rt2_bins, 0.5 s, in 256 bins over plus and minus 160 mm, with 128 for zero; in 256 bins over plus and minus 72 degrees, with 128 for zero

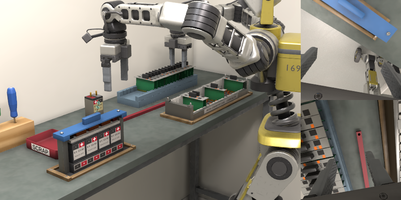R 441 -309 150, -1 -2 -100, -95 32 1, 50. L 419 381 265, 0 0 -100, 0 -100 0, 110. Base. Camera -183 1695 687, 33 -89 -32, -94 -35 -1

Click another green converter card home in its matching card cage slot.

0 202 168 128 129 128 128 140 128 128 128 128 128 128 0 128 128 128
